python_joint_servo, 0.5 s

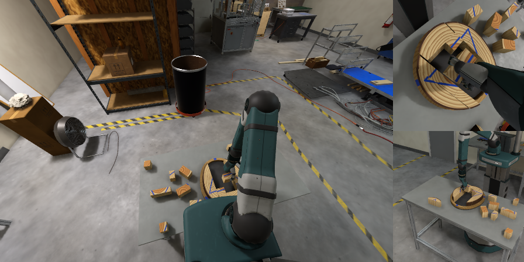R joints 17 49 128 3 -113, 372 -137 118, 6 -60 -80, -7 79 -60, 0, tips 75 81 79, 23 53 77, 5 52 79. Torso joints 847. Base. Camera 17 163 976, 65 -8 -76, -12 -99 0
arm.servo_j([0.304, 0.856, 2.229, 0.049, -1.969])
arm.gripper.move(0.000)
arm.move_thumb(0.075, 0.081, 0.079)
arm.move_index(0.023, 0.053, 0.077)
arm.move_middle(0.005, 0.052, 0.079)
torso.move(0.847)
base.move(0.000, 0.000, 0.000)

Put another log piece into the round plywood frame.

arm.servo_j([0.321, 0.858, 2.265, 0.020, -1.964])
arm.move_thumb(0.066, 0.086, 0.079)
arm.move_index(0.022, 0.053, 0.077)
arm.move_middle(0.005, 0.053, 0.080)
